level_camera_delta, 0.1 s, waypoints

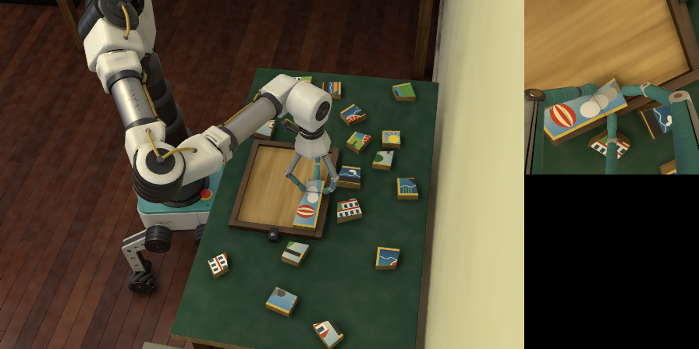R 1 1322 995, 0 100 0, 95 0 32, 43, tips 0 -30 199, 20 11 199, -26 16 200. Base. Camera 1354, -8 78 62, 99 10 0

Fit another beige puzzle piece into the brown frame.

R501502499500499500505t500497500i502501500m497502500 B500500500
